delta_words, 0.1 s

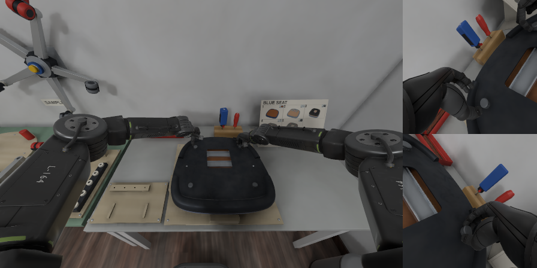R 218 549 507, -1 100 3, -32 -3 95, 13, tips 11 27 104, 21 52 105, 6 54 105, -8 36 47, -18 36 42. L -33 505 506, 1 100 4, -31 4 -95, 37, tips 13 -14 104, 20 -64 105, 5 -64 105, -9 -34 56, -18 -32 50. Base. Head 0 42. Camera 1444, 0 67 74, 100 0 0

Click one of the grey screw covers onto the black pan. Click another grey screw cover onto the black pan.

R right 0 close 13t507528487i496487494m498485493r500500500l500500500 L up 4 tipaway 0t500500500i500500500m500500500r500500500l500500500 B500500500
